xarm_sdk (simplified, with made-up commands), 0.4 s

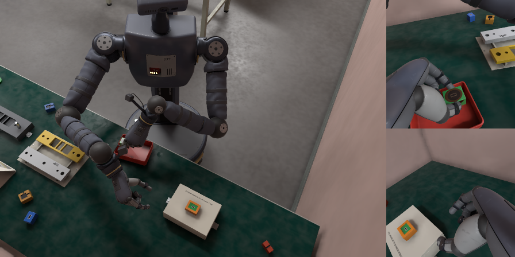R 681 -29 159, 4 76 -65, 100 -5 0, 30, tips 15 15 124, 15 78 125, 6 43 74, -10 40 66, -22 39 60. L 414 -141 84, -15 -44 -88, -94 33 0, 12, tips 15 -28 124, 15 -65 125, 7 -45 63, -10 -42 56, -22 -41 51. Camera 1066 70 1198, -54 5 -84, 2 100 5
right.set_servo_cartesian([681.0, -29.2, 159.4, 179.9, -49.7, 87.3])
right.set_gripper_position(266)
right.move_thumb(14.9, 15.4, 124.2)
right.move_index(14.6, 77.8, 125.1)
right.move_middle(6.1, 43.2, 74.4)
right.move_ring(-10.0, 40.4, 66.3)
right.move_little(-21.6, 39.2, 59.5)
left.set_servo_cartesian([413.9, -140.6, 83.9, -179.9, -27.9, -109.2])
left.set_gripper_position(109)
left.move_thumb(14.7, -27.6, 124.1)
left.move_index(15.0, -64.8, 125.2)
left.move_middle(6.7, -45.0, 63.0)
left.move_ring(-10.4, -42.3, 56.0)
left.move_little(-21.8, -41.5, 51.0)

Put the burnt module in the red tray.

right.set_servo_cartesian([681.0, -29.5, 159.3, 179.9, -49.7, 87.3])
right.set_gripper_position(264)
right.move_thumb(14.8, 15.5, 124.3)
right.move_index(14.4, 77.3, 125.1)
right.move_middle(6.1, 43.1, 73.8)
right.move_ring(-10.1, 40.3, 66.0)
right.move_little(-21.4, 39.2, 59.6)
left.set_servo_cartesian([413.6, -140.1, 48.4, -179.9, -27.9, -108.7])
left.set_gripper_position(0)
left.move_thumb(17.0, -46.2, 118.3)
left.move_index(17.9, -46.6, 119.9)
left.move_middle(6.7, -45.2, 63.1)
left.move_ring(-10.6, -42.5, 55.7)
left.move_little(-21.4, -41.5, 50.9)
